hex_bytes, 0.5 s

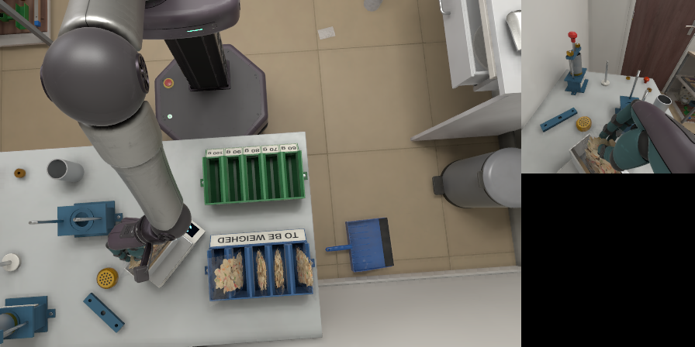R -305 840 -108, -10 87 -48, -98 0 19, 6, tips 15 36 125, 21 56 126, 4 58 126, -14 53 123, -30 55 111. Base. Camera 1037, 0 99 10, 100 0 0

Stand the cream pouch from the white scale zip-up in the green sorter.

7DE8527C17BC7DB89845B7FF6F47F080191A7EB7FF9097F281093E7E38259567CE800800800
